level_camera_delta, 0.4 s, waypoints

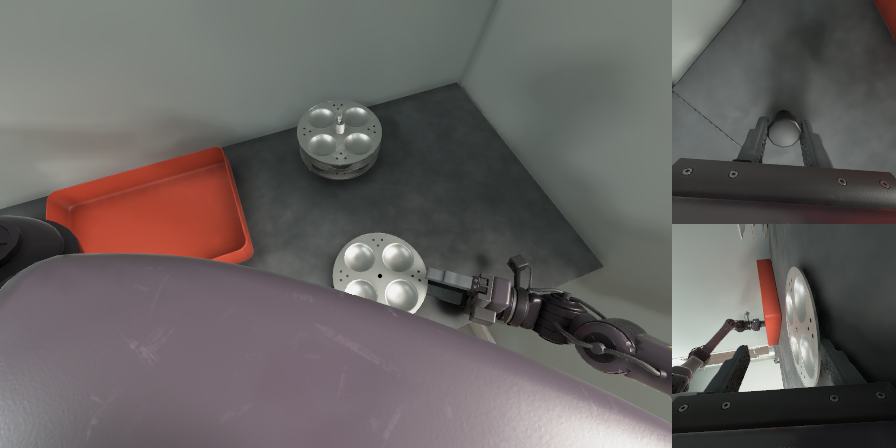R 177 558 150, -93 17 34, 16 99 -6, 78. L -723 583 236, 0 100 -1, 90 0 -44, 34. Base. Camera 1368, 0 90 44, 100 0 0

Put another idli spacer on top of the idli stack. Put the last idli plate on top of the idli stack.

R487502503499500498459 L500501500500502500466 B500500500
